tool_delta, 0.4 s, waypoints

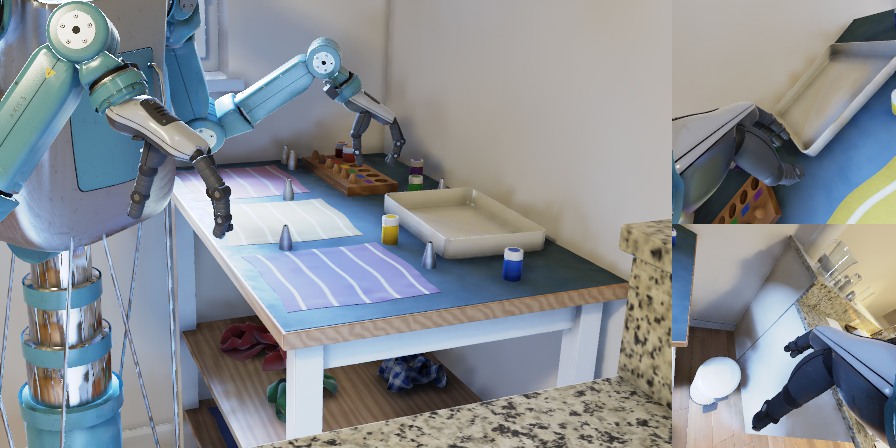R -172 293 925, 0 100 0, 92 0 -40, 96, tips 15 -12 123, 21 106 124, 4 106 125. L 87 393 1649, 0 100 0, -98 0 -18, 45, tips 15 -17 124, 21 -77 126, 4 -77 125. Base. Camera 508, 1 31 95, 100 -2 0

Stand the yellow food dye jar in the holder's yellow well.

R500500500 L658507507500500521502t500502500i500499500m500499500
